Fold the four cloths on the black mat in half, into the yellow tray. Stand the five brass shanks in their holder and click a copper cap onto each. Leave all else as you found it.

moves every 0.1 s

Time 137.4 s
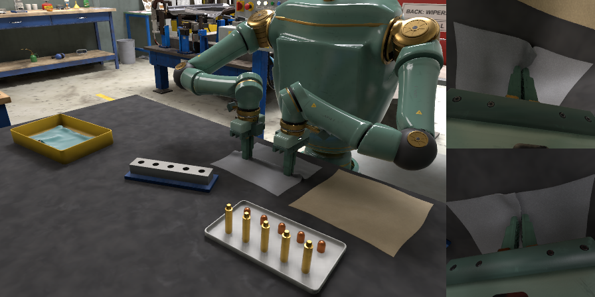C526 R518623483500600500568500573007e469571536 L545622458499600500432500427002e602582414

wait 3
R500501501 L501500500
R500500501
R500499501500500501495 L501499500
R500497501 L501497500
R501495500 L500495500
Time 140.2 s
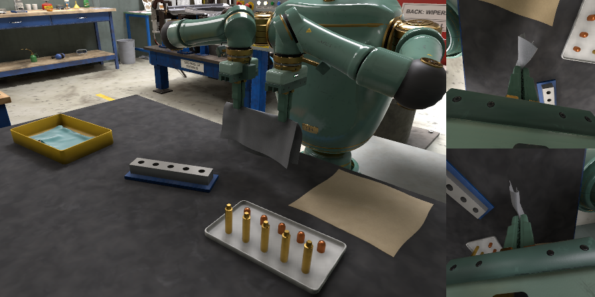C526 R509579474500600500568500574002e462537527 L537578449500600500432500427002e590543403

R498498498
L500499500
hold
hold
R501499501
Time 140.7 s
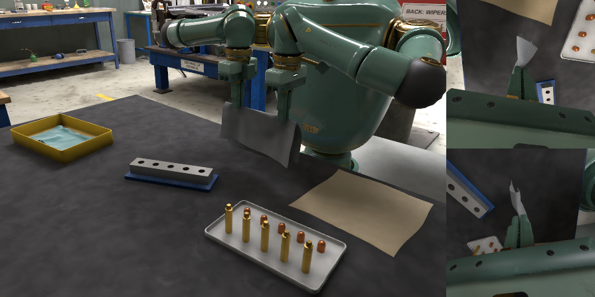C526 R509579474500600500568500574002e462536527 L537578449500600500432500427002e590542403

hold
hold
hold
hold
hold
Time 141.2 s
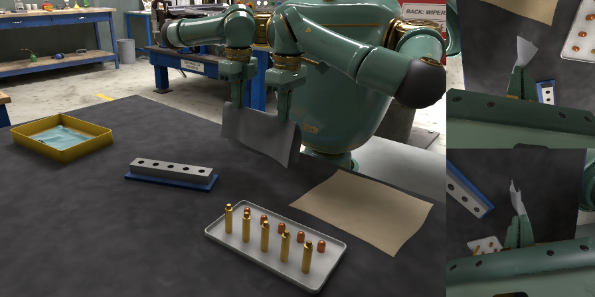C526 R509579474500600500568500574002e462536527 L537578449500600500432500427002e590542403

hold
hold
hold
hold
hold
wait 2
